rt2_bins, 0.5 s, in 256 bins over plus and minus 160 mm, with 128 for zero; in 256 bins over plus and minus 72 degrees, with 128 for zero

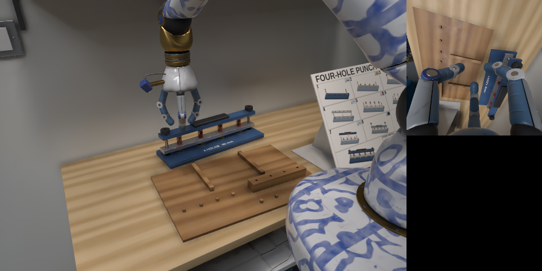R 527 199 184, 2 1 -100, 94 -34 1, 42, tips 0 -29 146, 25 14 146, -25 14 146. Base. Camera -121 462 488, 80 -40 -44, -46 -89 -4

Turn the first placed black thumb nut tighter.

0 106 127 123 128 128 157 180 128 128 128 128 128 128 128 128 128 128 128 128
